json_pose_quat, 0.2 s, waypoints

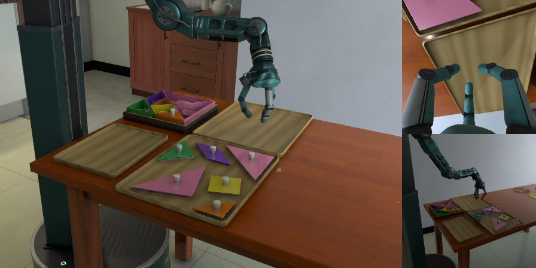R 555 -140 86, 0 0 -100, -38 92 0, 42, tips 0 -29 153, 25 15 152, -25 15 152. Base. Camera 463 -1326 530, -6 91 -40, 100 8 4
{"arm": {"position": [0.555, -0.140, 0.086], "rotation": [0.001, -0.195, 0.981, 0.002], "gripper": 0.042, "thumb": [0.000, -0.029, 0.153], "index": [0.025, 0.015, 0.152], "middle": [-0.025, 0.015, 0.152]}, "base": [0.000, 0.000, 0.000]}

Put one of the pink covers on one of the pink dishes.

{"arm": {"position": [0.553, -0.141, 0.086], "rotation": [0.002, -0.195, 0.981, 0.003], "index": [0.025, 0.014, 0.152], "middle": [-0.025, 0.014, 0.152]}, "base": [0.000, 0.000, -0.107]}
